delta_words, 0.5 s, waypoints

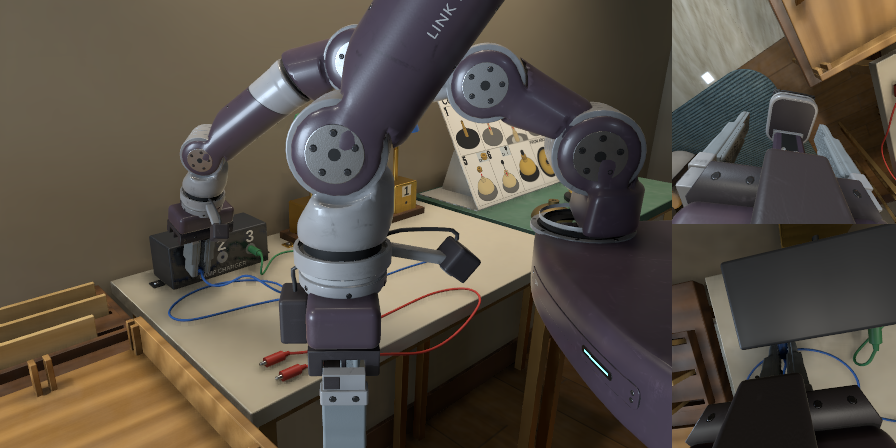R -243 389 869, -20 95 23, 76 1 64, 12. L 4 297 361, 0 100 0, 0 0 100, 94. Base. Camera 434, 0 34 94, 100 1 0

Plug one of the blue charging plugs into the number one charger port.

R right 2 up 2 near 2 tipaway 0 open 19 L near 1 tipaway 0 B501502498
